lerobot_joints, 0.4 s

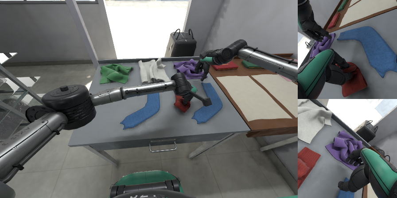R joints 84 63 -80 87 67 -53 29, 622 -352 883, -1 0 -100, 100 1 -1, 63, tips 15 8 124, 21 86 125, 4 86 125, -12 86 122, -28 88 109. L joints 78 -3 -88 77 46 -54 38, 471 -240 828, 3 -4 -100, -64 77 -5, 2, tips 14 -37 125, 21 -53 127, 4 -55 125, -13 -54 122, -29 -57 110. Torso joints 222. Base. Head -5 42. Camera 147 -7 1267, 63 -6 -77, -9 -100 1
{"right_j1.pos": 84.1, "right_j2.pos": 63.4, "right_j3.pos": -80.4, "right_j4.pos": 86.7, "right_j5.pos": 67.3, "right_j6.pos": -52.9, "right_j7.pos": 28.5, "right_grip.pos": 65, "right_thumb_x.pos": 14.8, "right_thumb_y.pos": 8.1, "right_thumb_z.pos": 124.2, "right_index_x.pos": 20.6, "right_index_y.pos": 85.6, "right_index_z.pos": 125.5, "right_middle_x.pos": 4.2, "right_middle_y.pos": 85.6, "right_middle_z.pos": 125.5, "right_ring_x.pos": -12.4, "right_ring_y.pos": 85.7, "right_ring_z.pos": 121.5, "right_little_x.pos": -27.7, "right_little_y.pos": 87.9, "right_little_z.pos": 109.1, "left_j1.pos": 78.1, "left_j2.pos": -3.1, "left_j3.pos": -88.3, "left_j4.pos": 77.0, "left_j5.pos": 46.1, "left_j6.pos": -54.4, "left_j7.pos": 37.9, "left_grip.pos": 2, "left_thumb_x.pos": 13.6, "left_thumb_y.pos": -37.1, "left_thumb_z.pos": 124.6, "left_index_x.pos": 20.5, "left_index_y.pos": -53.4, "left_index_z.pos": 126.5, "left_middle_x.pos": 4.3, "left_middle_y.pos": -54.8, "left_middle_z.pos": 124.6, "left_ring_x.pos": -12.8, "left_ring_y.pos": -54.2, "left_ring_z.pos": 121.8, "left_little_x.pos": -29.0, "left_little_y.pos": -56.6, "left_little_z.pos": 110.1, "t1.pos": 222.5, "forward.pos": 0.0, "left.pos": 0.0, "turn_left.pos": 0.0, "pan.pos": -5.0, "tilt.pos": 42.1}

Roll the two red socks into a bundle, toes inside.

{"right_j1.pos": 84.1, "right_j2.pos": 63.4, "right_j3.pos": -80.4, "right_j4.pos": 86.7, "right_j5.pos": 67.3, "right_j6.pos": -52.9, "right_j7.pos": 28.5, "right_grip.pos": 65, "right_thumb_x.pos": 14.8, "right_thumb_y.pos": 7.7, "right_thumb_z.pos": 124.6, "right_index_x.pos": 20.7, "right_index_y.pos": 86.2, "right_index_z.pos": 125.3, "right_middle_x.pos": 4.2, "right_middle_y.pos": 86.3, "right_middle_z.pos": 125.0, "right_ring_x.pos": -12.3, "right_ring_y.pos": 85.7, "right_ring_z.pos": 121.5, "right_little_x.pos": -27.6, "right_little_y.pos": 87.9, "right_little_z.pos": 109.1, "left_j1.pos": 78.1, "left_j2.pos": -3.1, "left_j3.pos": -88.3, "left_j4.pos": 76.9, "left_j5.pos": 46.0, "left_j6.pos": -54.4, "left_j7.pos": 37.9, "left_grip.pos": 30, "left_thumb_x.pos": 15.3, "left_thumb_y.pos": -23.8, "left_thumb_z.pos": 123.9, "left_index_x.pos": 20.6, "left_index_y.pos": -66.9, "left_index_z.pos": 125.3, "left_middle_x.pos": 4.3, "left_middle_y.pos": -66.8, "left_middle_z.pos": 124.6, "left_ring_x.pos": -12.7, "left_ring_y.pos": -66.1, "left_ring_z.pos": 121.9, "left_little_x.pos": -28.0, "left_little_y.pos": -68.4, "left_little_z.pos": 109.4, "t1.pos": 222.5, "forward.pos": 0.0, "left.pos": 0.0, "turn_left.pos": 0.0, "pan.pos": -5.0, "tilt.pos": 42.2}
